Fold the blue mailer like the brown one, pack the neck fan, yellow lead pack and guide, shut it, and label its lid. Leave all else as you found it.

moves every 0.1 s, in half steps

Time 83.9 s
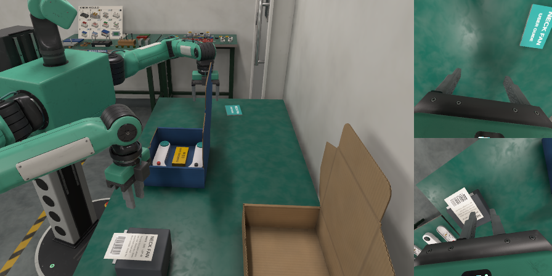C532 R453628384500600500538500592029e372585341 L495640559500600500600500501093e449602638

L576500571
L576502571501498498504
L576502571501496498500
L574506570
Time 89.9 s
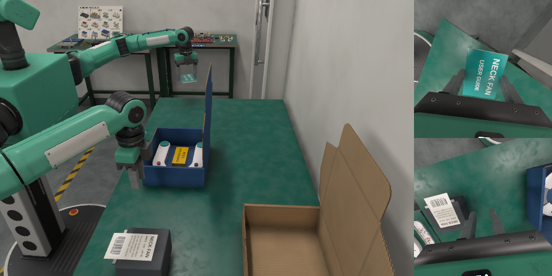C532 R452628402500600500513500599029e385585339 L470638618500600500595500532073e382601645

hold
hold
hold
hold
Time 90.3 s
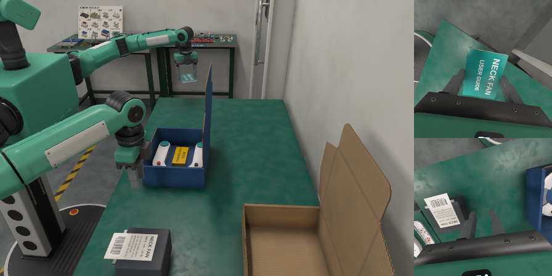C532 R451628402500600500513500599029e384585339 L469637618500600500595500532073e381601646

hold
hold
hold
L497504484
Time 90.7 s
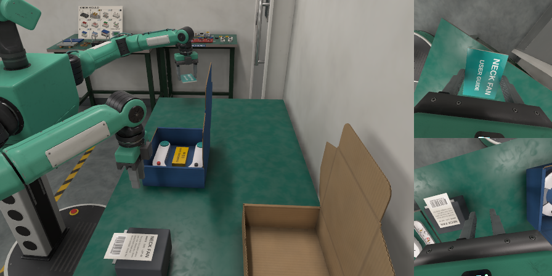C532 R451628402500600500513500599029e384585339 L469637618500600500595500532073e381601646

L499510464
L499508439500494500500
L497502417500486500500
L498498401500480500500
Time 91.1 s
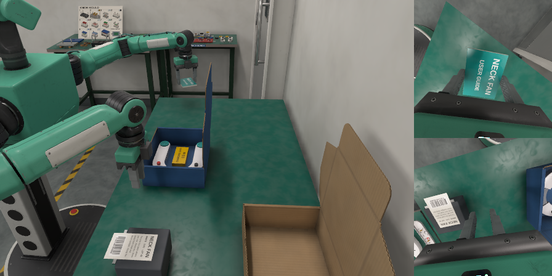C532 R451628402500600500513500599029e384585339 L469639606500600500593500537073e385602644

L499496392500478500500
L498496390500476500500
L498494388498476499500e560496471
L498494388498476499500
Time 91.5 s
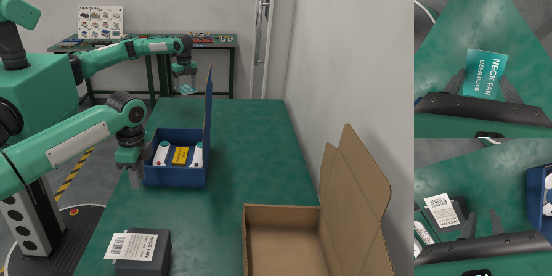C532 R452628402500600500513500599029e384585339 L469639582500600501585500553073e397602639

L498494390500476500500
L498494390500478500500
L498494390498478499500
L498494390498476499500
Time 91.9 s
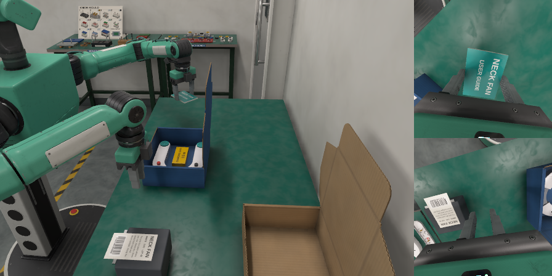C532 R452628402500600500513500599029e384585339 L469638559500600501575499567073e411603629

L498494390500476500500e570496439
L498494390500476500500e571492430
L498494390498476499500e564494430
L497496392498478499500
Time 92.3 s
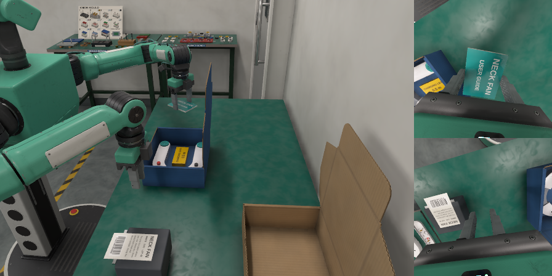C532 R451628402500600500513500599029e384585339 L469637535500600501561499579073e426602615

L497494392498478499500
L498496390500476500500
L498494390500476500500
L500494391498476499500e547492408
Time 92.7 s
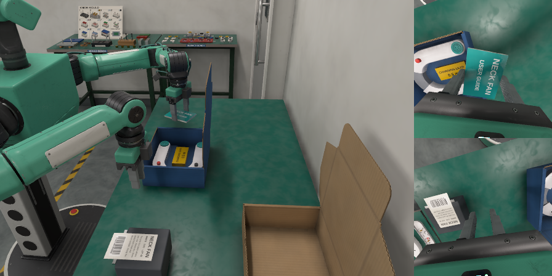C532 R451628402500600500513500599029e384585339 L469637511500600501547499588073e438601597

Re503496503 L499494392498478499500e541488406
L497494392498478499500
L497496392500476500500
L497496392499476497500
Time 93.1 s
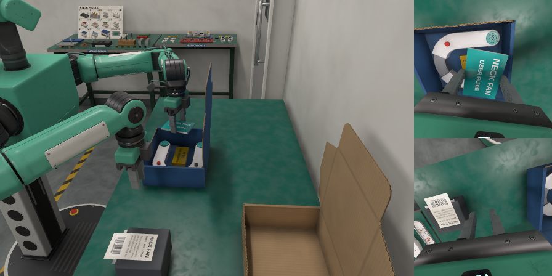C532 R451628402500600500513500599029e384584339 L469636487499600501531500595073e446599576

L496502394499478497500
L497514398498478499500
L498532407500478500500e507510412
Re506506502 L499560437500480500500e503522440
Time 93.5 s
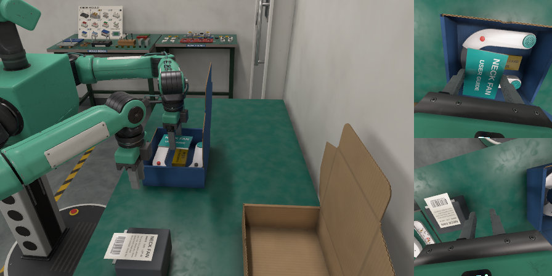C532 R451628402500600500513500599029e384584339 L468639465499600501514499599073e450599555

L500580468498486499500
L501582492
L499568502498498499500
L497552503
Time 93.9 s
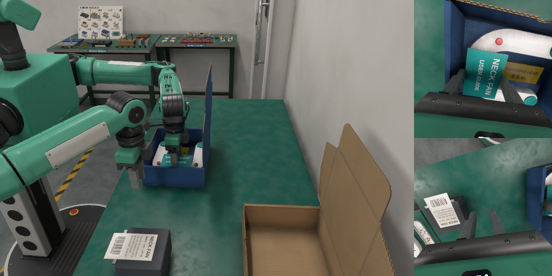C532 R452628402500600500513500599029e384585339 L469654460499600500508500600073e449608552

L497536503
L497518503
hold
L499498502
L499498502501500498500
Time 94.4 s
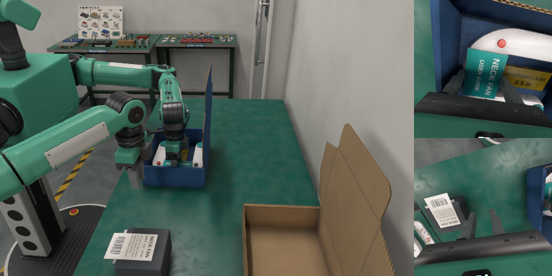C532 R451628402500600500513500599029e384585339 L468661460499600500507500600073e449611552

hold
R501496503500502500504 L497498501500500500510
R513488506501514498500
R524480512503526497507 L499494502
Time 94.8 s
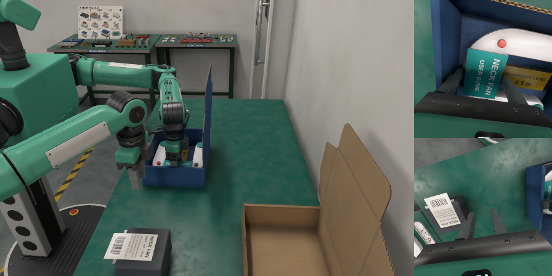C532 R453627402500600501517499599033e385585339 L468661460499600500507500600083e449611552

R529474516503532497500 L499472502
R529472514503532497505 L497444501
R529472514502534494500 L497420501497496497500e503460499
R529474514502534494504 L497410501493492496503e502454507
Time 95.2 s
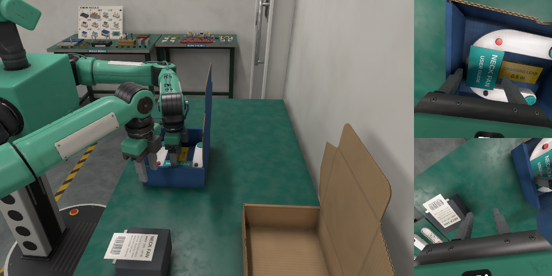C532 R459622405503600502540496592041e389582342 L468651460500600499506501600083e450605552

R531474516504534495500 L498414506487484496500e501464521
R531474516504532495505 L501426511481476494500e499478535
R531474514503532497500 L503434522480472491500e496482551
R529474514503534497504 L505440535478472491503
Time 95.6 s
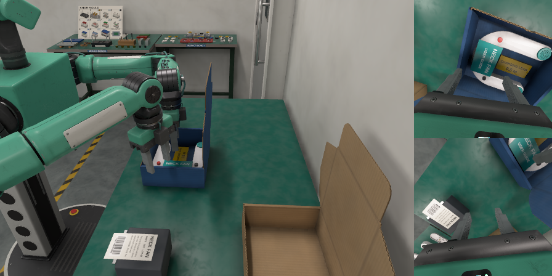C532 R466617407507600504561493579050e394579346 L469634462506599488491513599086e449599559

R529474514504534495500e519484519 L509448545478472491500
R531472514502534494505 L511452552478470491500
R529474514502534494500 L511462558478470491500
R531474514504534495504 L514468561478472491504
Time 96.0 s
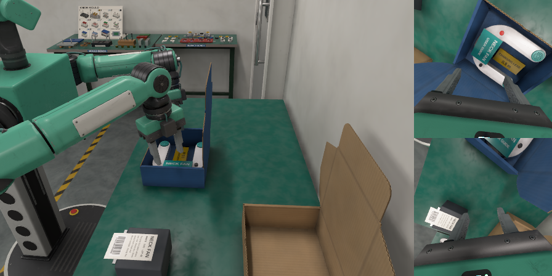C532 R473612410511599503579489560059e397575350 L471624473518595474471530591089e446598576

R531474514503532497500 L513470563478472491500
R531474514503532497504 L513472565478472491500
R529474516504534495500 L513476565478472491500
R529474514502534494505 L513476565480472491503
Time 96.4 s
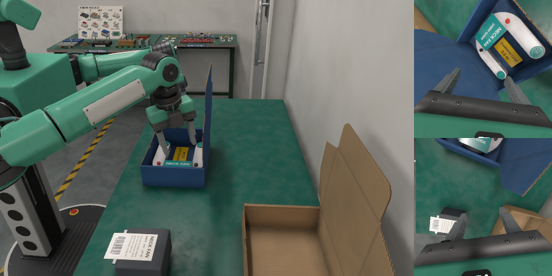C532 R480606413515599503591485538067e402572354 L475619486531588464456547577093e440601593

R530474512502534494500 L513474565480472491500
R531474514504532495504 L513476563478472491500
R529474516504532495500 L515476564478472491500
R528474517503534497505 L515478566480472491504e457506562
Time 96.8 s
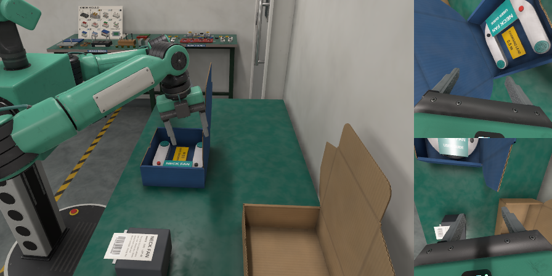C532 R487601416518598501597482514076e406569360 L478614500545579458445561557096e432604607

R528476517503534497500 L516480566480472491500
R531476521501532496510e523478539 L520480569480474491503
R541470536501520496500 L525484579489484494500
R551462556501506498510 L531488592496496499503
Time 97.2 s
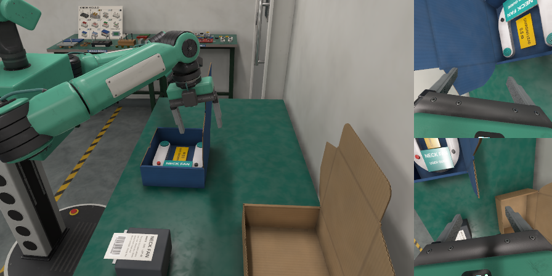C532 R495595421520598498598479492091e411564368 L483610516556571457440570539103e421606620

R550468573 L541496595500500500500
R541476582500500500509 L550506586500500500503
R529488587 L568510556
R520496586 L587508524e524504478
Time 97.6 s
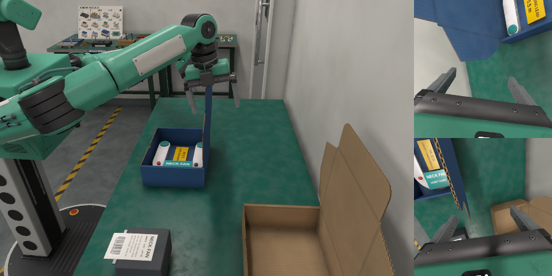C532 R504590438520598498598480492110e421561386 L494611533556571457440571538109e414607627

R516504581 L593504486e551502451
R515508572 L589498459e565498435
R513516557 L573498442e564498430
R512522540 L558498437e558494432
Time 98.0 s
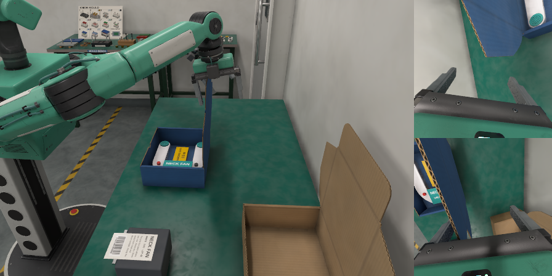C532 R508592454520598498598480492110e426561399 L514612527555571457440570538109e425607616

R510524522 L535496442e542494446
R507522511 L515496452e530500459
R503512503 L505494472
hold
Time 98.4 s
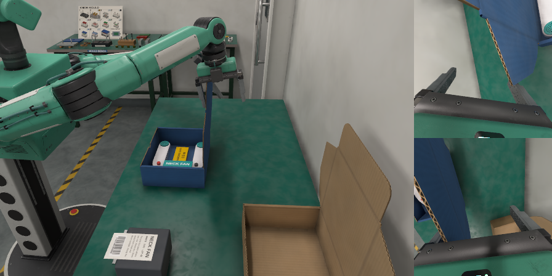C532 R510596457520598498598480492110e428563403 L519611518556571457440570538109e432606608

hold
hold
R500500500499500483500 L494498487
R501494498497500470500 L488498477
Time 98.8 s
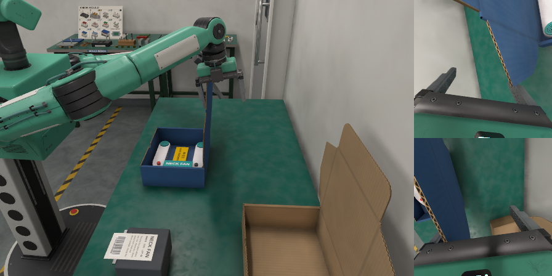C532 R511596458523597498597477493110e427563401 L519612517556571457440570538109e432607607

R498492499496496465500 L475498479
R497494503498492466500 L459498489
R492494504500492468500 L442500496
R490496505501492471500 L428500494
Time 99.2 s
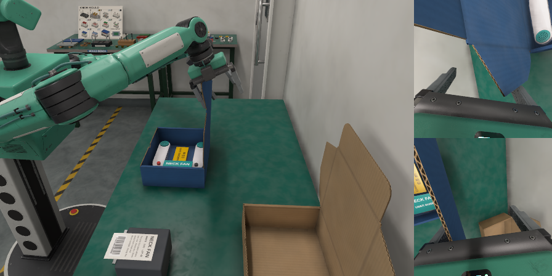C532 R510593458544590498590456498110e423560393 L511611515556571457440571538109e430607609

R482502505502492473500e481496460 L425500484e485498520
R469500505502494475500 L438500478e493496510
R450510505501494477500 L482498490e500496500
R439526506502494480500 L532496510
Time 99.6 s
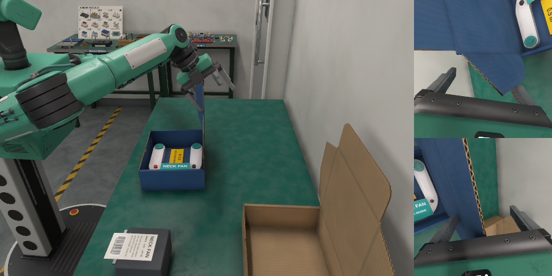C532 R503594460559580501580441502110e418559384 L500612513556571457441571539109e428606613

R452542506502492480500 L556498522
R475552507502492480500 L555498524500498500500
R494560506502494480500 L534494517500494500500
R507562504502494482500 L511488510500490500500
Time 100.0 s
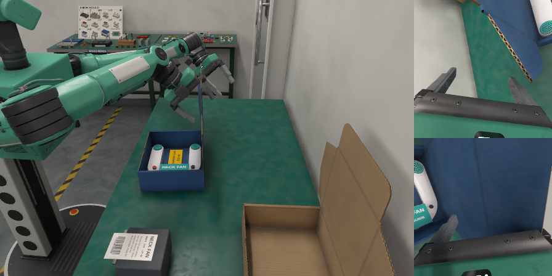C532 R498602461572569505569428504110e416563376 L511611517557571458440570537109e429606611

R522578503499494485500 L502488507501488498500
R538586500497494489500 L506494506500488500500
R515530500498496499500 L509496505500488500500
R473482500496498513500 L502488507500486500500
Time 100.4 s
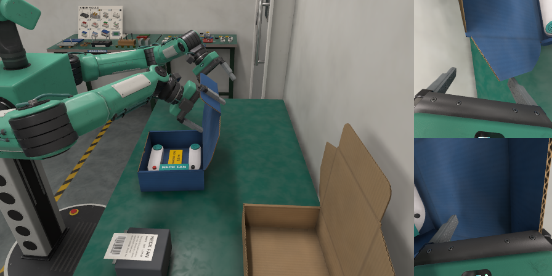C532 R502610462579561507561421504110e418569375 L512610519560571463437570532109e430605610

R471436499496500520500e486454510 L496484505500486500500
R490410491494500517500e486448517 L496484507500488500500
R496424459496500511500e475470486 L499486508501488498500
R490460419500502506500e462496450 L500488506501488498500
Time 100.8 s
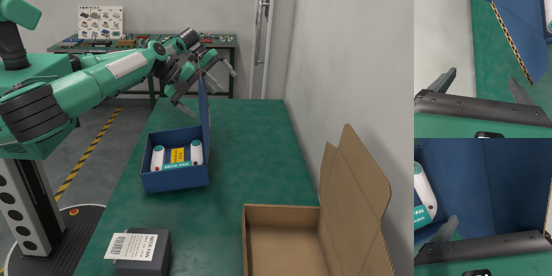C532 R498596459572569505569428505110e413561374 L512607521564571469434571525109e430604610

R489480398 L499488502500488500500
R491486398502502501500 L499488502500486500500
R500494403502502501500 L500488506500486500500
R509502406502502501500 L499488508500488500500
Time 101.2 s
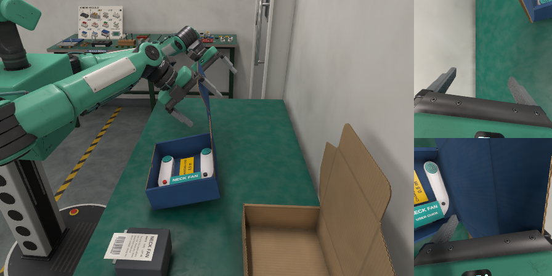C532 R497594437571570505570429502110e403564360 L513605522566571475432571519109e431602609

R521512408502502501500e469526459 L499490508500488500500
R532518414502502501500 L500490506500488500500
R542522434502502501500 L500488506500488500500
R549524459502502501500 L499488508500488500500
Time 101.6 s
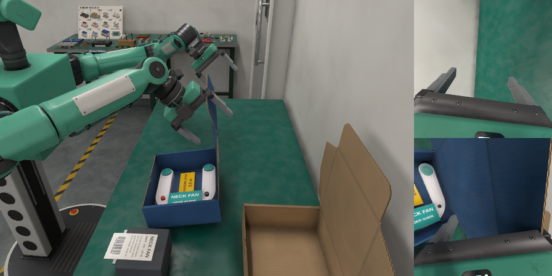C532 R504598419571571505571429500110e399570353 L513603523568571481430571513109e432601607

R544520489 L499490508500490500500
R532512506 L499492508
R517502507
hold
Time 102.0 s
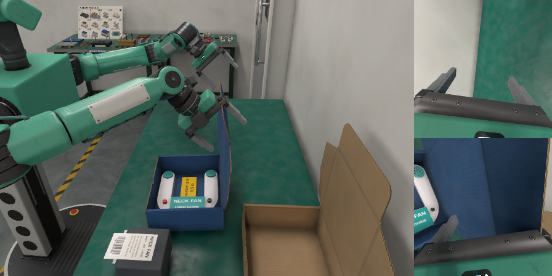C532 R512602418570571505571430499110e403572356 L514602524569571484430570509109e432600607

R496496501
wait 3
L497498501
hold
hold
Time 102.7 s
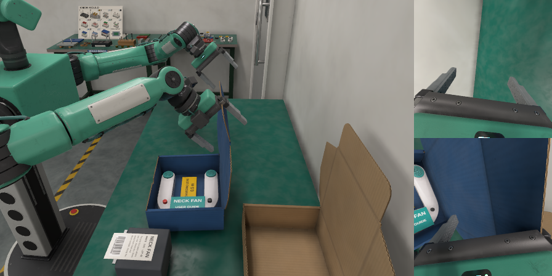C532 R512602418571571505571429499110e403572355 L513601525569571484430570510109e432600607

L497498501
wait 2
R504492499498502499490
R511488497498502499470
R515486499496502499500
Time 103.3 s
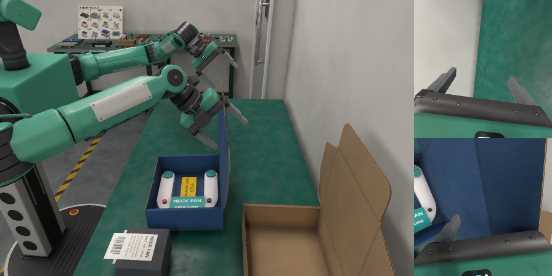C532 R514601418571571503571429499096e404572356 L513601525569571484430570510109e432600607

R513486498496502499463
R509484499496502501500
R503486497496502501460
R499498497497500501474
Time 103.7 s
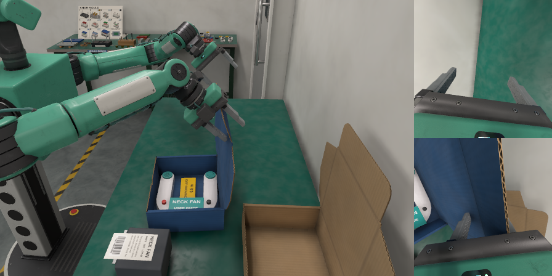C532 R516598417571570501570429501047e405570359 L513601525569571484430571510109e432600607

R494500498500500500476
R492502498
R492500498500502500490
R492502499500500500490
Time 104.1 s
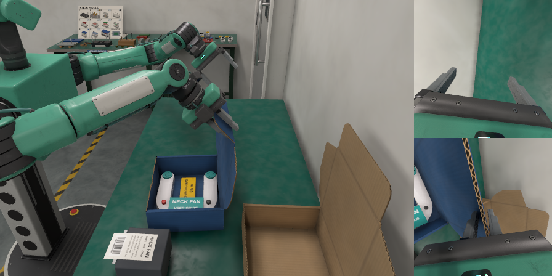C532 R515598417570571501571430501021e405570358 L513601525569571484430570510109e432600607

R494502500500500500496
hold
R497500501
R497500501501500498494
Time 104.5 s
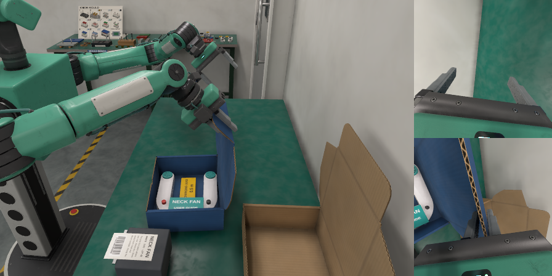C532 R514598417570571501571430501015e404570358 L513601525569571484430570510109e432600607

hold
hold
hold
R498498499501500498514
R494494500501500498526
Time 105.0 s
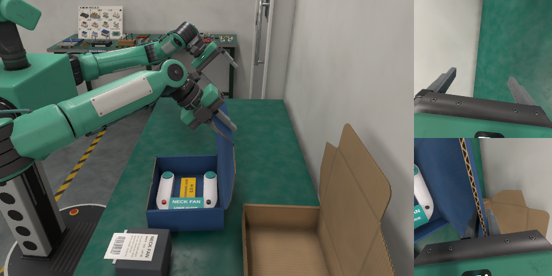C532 R514598417571571501571429501018e404570358 L513601525569571484430571510109e432600607

R485486500
R477476499
R470470501e489482496
R470470501
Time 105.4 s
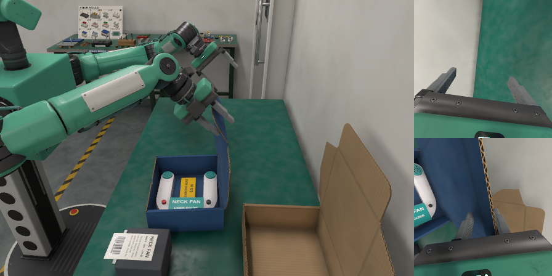C532 R510594417571570501570429501041e401568356 L513601525569571484430570510109e432600607

R481480500
hold
hold
hold
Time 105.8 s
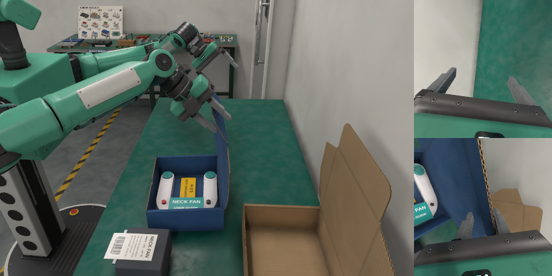C532 R508592417571570501570429501041e400567355 L514602525569571484430570510109e432600607

R479482500499498510480
R462468500498494520460
R468470502500496515500
R485484501500498506500
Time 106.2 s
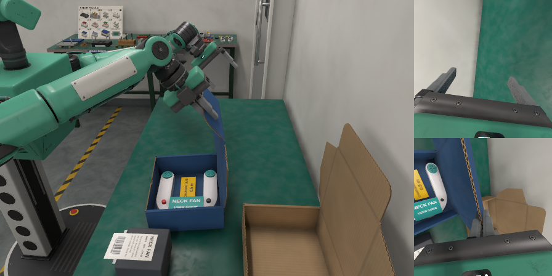C532 R502588417564577502577436503003e399564356 L513601525569571484430571510109e432600607

R496492501
R497494501
R494494511
R489494520501502498500
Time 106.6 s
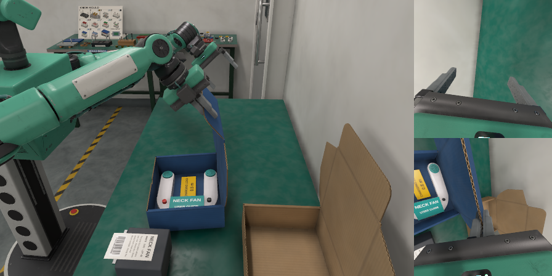C532 R502587419563578502578437504003e399564356 L513601524569571484430570510109e432600607

R486496536501506498500
R484496549503506499500
R481496559503506499500
R481496559501506498500
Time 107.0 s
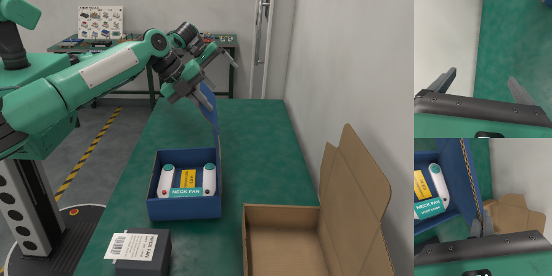C532 R499587429563577500577437500003e402561360 L513601525569571484430570510109e432600607

R480496561501508498500
R480496563503508499500e521478538
R480496563503506499500
R478498560501506498500
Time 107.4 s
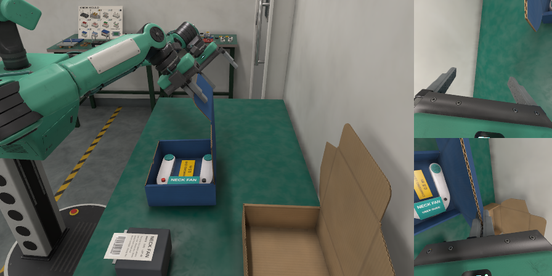C532 R495587442564577497577436497003e406557368 L513601525569571484430570510109e432600607

R478498560500506500500
R480496561502506501500
R482496557503506499500
R483496551501506498500
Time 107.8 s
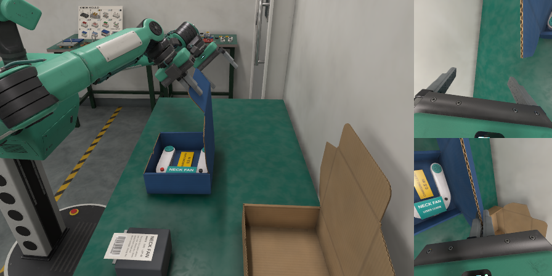C532 R492587455563577495577436493003e411553376 L513602525569571484430570510109e432600607

R485498539
R490498526501504498500
R494498513
hold
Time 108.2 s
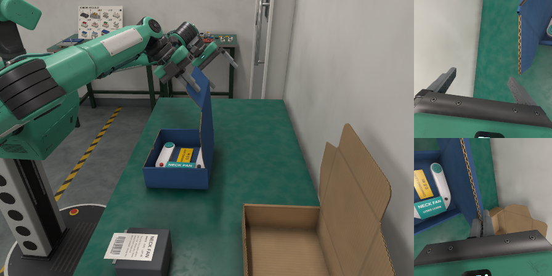C532 R490587460563577493577436492003e413551381 L513601525569571484430570510109e432600607

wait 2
R496496499
hold
R494494498
hold
